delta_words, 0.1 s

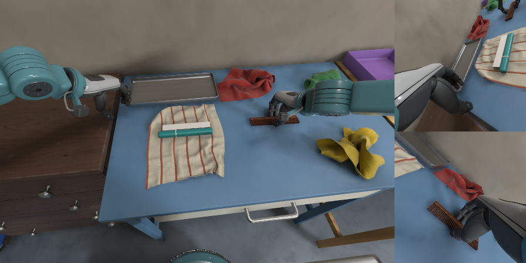R 254 465 386, -1 100 2, -8 -2 100, 26, tips 15 27 124, 21 67 125, 4 67 125. L -227 393 363, 0 100 6, -48 5 -88, 46, tips 15 -16 124, 21 -77 125, 4 -78 126. Base. Head -6 54. Camera 1260, 0 81 58, 100 0 0

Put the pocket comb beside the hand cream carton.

R left 2 up 6 close 14t500509498i499495499m500496499 L open 1t500500500i500500500m500500500 B500500500
